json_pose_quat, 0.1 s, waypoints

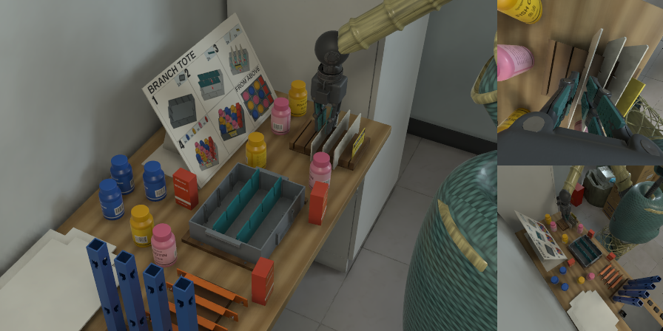R 675 -18 79, 0 0 -100, -84 -55 0, 17. Base. Camera -461 813 1187, 66 -34 -67, -47 -88 -1
{"arm": {"position": [0.675, -0.018, 0.079], "rotation": [0.001, -0.880, 0.475, -0.001], "gripper": 0.017}, "base": [0.000, 0.000, 0.000]}

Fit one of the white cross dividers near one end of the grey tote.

{"arm": {"position": [0.674, -0.019, 0.070], "rotation": [-0.001, -0.879, 0.477, -0.003]}}
